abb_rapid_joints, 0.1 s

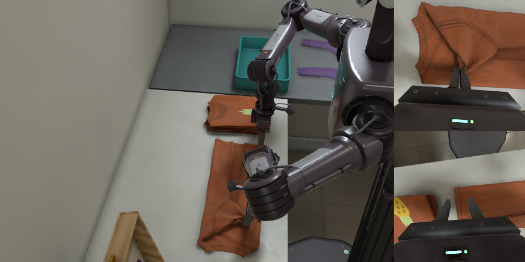R joints 73 56 -99 125 -76 -22 158, 329 -192 61, 1 0 -100, 1 100 0, 43. L joints 88 44 -126 125 -55 -33 -16, 345 164 30, 21 0 -98, 0 -100 0, 3. Torso joints 769. Base. Camera 328 1131 1245, 13 -74 -66, -99 -17 -1
T_ROB_R: MoveAbsJ [72.6,55.6,-98.7,124.9,-75.6,-22.0,157.7], vmax, fine, tool0;
T_ROB_R: g_MoveTo 43.0;
T_ROB_L: MoveAbsJ [87.7,43.9,-125.6,124.7,-55.3,-33.3,-16.4], vmax, fine, tool0;
T_ROB_L: g_MoveTo 3.3;
Set_torso [769.2];
Set_base [0.0,0.0,0.0];

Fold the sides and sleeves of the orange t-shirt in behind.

T_ROB_L: MoveAbsJ [87.6,42.8,-125.4,124.4,-56.6,-33.5,-14.9], vmax, fine, tool0;
T_ROB_L: g_MoveTo 5.8;
Set_base [0.0,0.1,0.0];
